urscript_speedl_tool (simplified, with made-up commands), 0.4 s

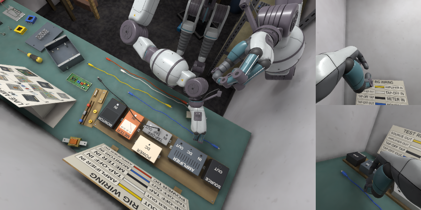R 227 774 113, 18 93 -32, -18 -29 -94, 5, tips 24 40 133, 26 77 136, 9 54 92. L 154 340 178, -71 52 -47, 3 69 72, 5, tips 24 -40 133, 27 -77 135, 8 -54 93. Base. Camera 1650, 2 94 33, 100 -3 0

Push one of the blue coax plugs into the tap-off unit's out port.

right: speedl(in_tool([0.075, 0.002, 0.080, 0.17, 0.39, 0.58]), a=5)
right: rq_move(244)
right: set_thumb([0.000, 0.000, 0.000])
right: set_index([0.000, 0.000, 0.000])
right: set_middle([0.000, 0.000, 0.000])
left: speedl(in_tool([0.000, 0.000, 0.000, 0.00, 0.00, 0.00]), a=5)
left: rq_move(244)
left: set_thumb([0.000, 0.000, 0.000])
left: set_index([0.000, 0.000, 0.000])
left: set_middle([0.000, 0.000, 0.000])
set_base([0.000, 0.000, 0.000])
